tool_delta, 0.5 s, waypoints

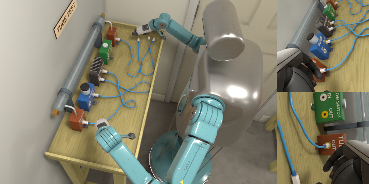R 66 1033 1185, -11 82 56, -98 0 -20, 15, tips 17 26 106, 17 68 108, 6 43 74. L -91 932 433, 0 100 0, 44 0 -90, 15, tips 17 -26 107, 17 -69 107, 6 -43 74. Base. Camera 1108, 4 81 58, 100 -5 0

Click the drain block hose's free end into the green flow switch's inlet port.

R501503532515499522501t500500500i500500500m500500500 L500500500t500501500i500500500m500500500 B500500500
